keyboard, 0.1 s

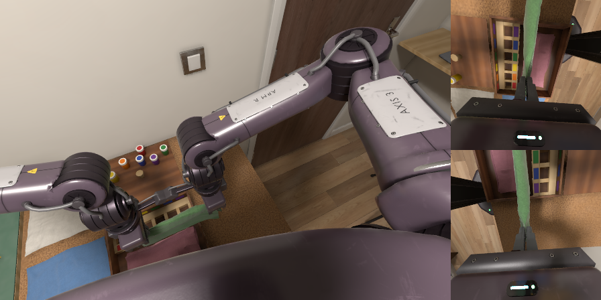R -42 583 198, 0 100 0, -43 0 90, 3. L -217 584 116, 0 100 0, 43 0 -90, 2. Base. Camera 799, 0 84 54, 100 0 0

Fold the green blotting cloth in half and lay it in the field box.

R> a10 s13 z3 L> a11 s12 x2
